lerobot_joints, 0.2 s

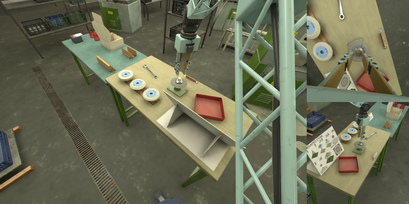R joints -45 46 77 0 57 165, 683 647 188, 0 0 -100, 86 -50 0, 40. Torso joints 160. Camera 34 265 725, 45 45 -77, 71 -70 0
{"j1.pos": -44.8, "j2.pos": 46.3, "j3.pos": 76.8, "j4.pos": -0.1, "j5.pos": 56.9, "j6.pos": 165.2, "grip.pos": 23, "t1.pos": 160.3}

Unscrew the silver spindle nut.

{"j1.pos": -44.8, "j2.pos": 46.6, "j3.pos": 77.1, "j4.pos": -0.1, "j5.pos": 56.3, "j6.pos": 165.1, "grip.pos": 23, "t1.pos": 160.3}
